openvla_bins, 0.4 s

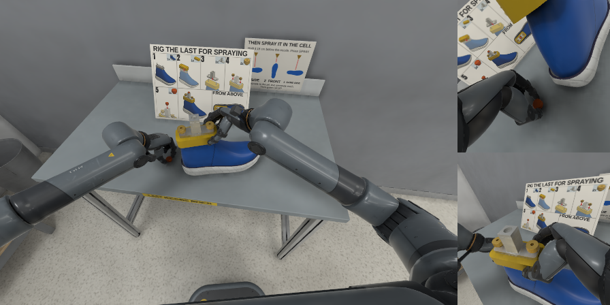R -59 -60 599, -69 55 47, -19 -76 62, 52, tips 17 14 124, 27 81 125, 6 82 125, -15 75 121. L -230 17 726, 0 63 77, -46 69 -56, 9, tips 17 -28 124, 25 -63 125, 6 -44 75, -13 -40 66. Base. Head -4 51. Camera 594, 0 -63 -78

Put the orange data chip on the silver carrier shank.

128 128 128 128 128 128 98 128 128 128 128 128 128 128 128 128 128 128 128 128 126 126 128 128 128 0 129 120 126 128 135 126 128 128 124 128 128 124 128 128 128 128 128
